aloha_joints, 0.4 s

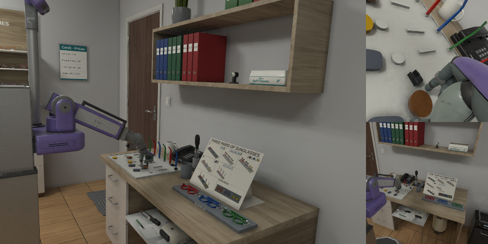R joints -1 63 18 31 -34 -51, 583 78 31, 0 0 -100, 87 50 0, 27, tips 15 16 122, 15 80 123, 6 36 86, -9 31 78, -18 32 70. Torso joints 706. Base. Camera -260 -1534 618, 57 81 -15, 82 -57 4
[-0.020, 1.105, 0.018, 0.547, -0.594, -0.882, 0.29, 0.015, 0.016, 0.122, 0.015, 0.080, 0.123, 0.006, 0.036, 0.086, -0.009, 0.031, 0.078, -0.018, 0.032, 0.070, 0.706, 0.000, 0.000, 0.000]

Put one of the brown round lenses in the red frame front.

[-0.021, 1.100, 0.018, 0.550, -0.589, -0.886, 0.23, 0.015, 0.022, 0.122, 0.014, 0.080, 0.123, 0.006, 0.036, 0.086, -0.009, 0.031, 0.077, -0.018, 0.032, 0.070, 0.706, 0.000, 0.000, 0.000]
